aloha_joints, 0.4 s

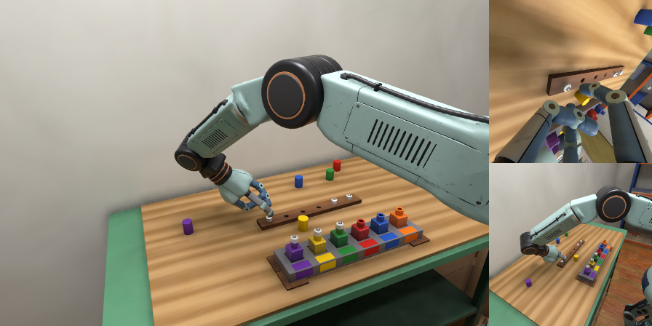R joints -27 64 58 -32 84 146, 544 146 908, -14 -63 -76, -23 -73 65, 36, tips 0 29 102, 21 12 147, -21 12 147. Torso joints 316. Base. Camera -115 401 1376, 87 -27 -42, -33 -94 -6
[-0.477, 1.112, 1.016, -0.558, 1.471, 2.555, 0.25, 0.000, 0.029, 0.102, 0.021, 0.012, 0.147, -0.021, 0.012, 0.147, 0.316, 0.000, 0.000, 0.000]

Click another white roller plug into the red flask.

[-0.466, 1.076, 1.062, -0.535, 1.426, 2.467, 0.21, 0.000, 0.017, 0.121, 0.019, 0.011, 0.147, -0.019, 0.011, 0.147, 0.316, 0.000, 0.000, 0.000]
